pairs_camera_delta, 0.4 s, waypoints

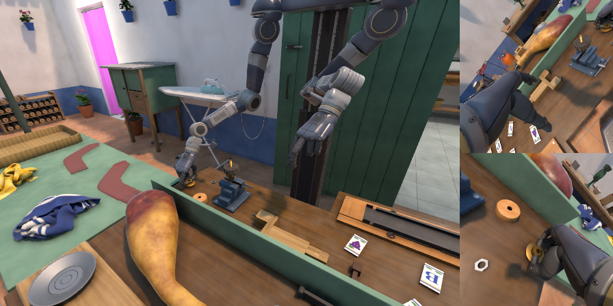R -177 132 932, 5 88 47, -54 41 -73, 11, tips 17 29 107, 17 64 108, 6 45 63, -10 42 56, -22 42 51. L 231 12 648, 4 88 47, 84 -29 47, 96, tips 15 12 123, 24 -105 124, 6 -106 125, -10 -40 66, -21 -39 59. Base. Camera 555, -4 -88 -46

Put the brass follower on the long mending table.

R: position x=+1 y=+8 z=+4 rotation rx=-0.1 ry=+0.0 rz=+0.1 grip=+4 thumb thumb_x=-1 thumb_y=-3 thumb_z=+0 index index_x=+0 index_y=+3 index_z=+0 middle middle_x=+0 middle_y=-1 middle_z=+0 ring ring_x=+0 ring_y=+0 ring_z=+0 little little_x=+1 little_y=-1 little_z=+1 | L: position x=+0 y=+0 z=+0 thumb thumb_x=+0 thumb_y=+0 thumb_z=+0 index index_x=+0 index_y=+0 index_z=+0 middle middle_x=+0 middle_y=+0 middle_z=+0 ring ring_x=+0 ring_y=+0 ring_z=+0 little little_x=+0 little_y=+0 little_z=+0 | base forward=+0 left=+0 turn_left=+0.0
